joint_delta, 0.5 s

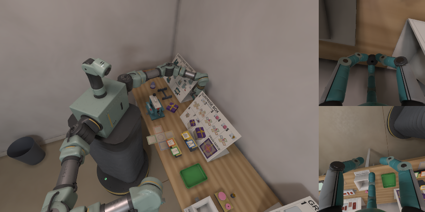R joints 118 58 -112 105 -110 108 100, 463 -338 221, 0 0 -100, 0 100 0, 44, tips 0 -30 146, 26 15 147, -26 15 147. L joints 83 60 -86 62 -124 103 143, 533 540 80, 2 -1 -100, -99 12 -2, 19, tips 0 18 145, 15 -9 145, -15 -10 145. Torso joints 387. Base. Camera 506 -434 1008, -20 63 -75, 93 35 4

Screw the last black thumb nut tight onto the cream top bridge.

R500500500500500500500501t500501500i500500500m500500500 L554601485718464585521501t500471481i467521472m532523472 B500500500
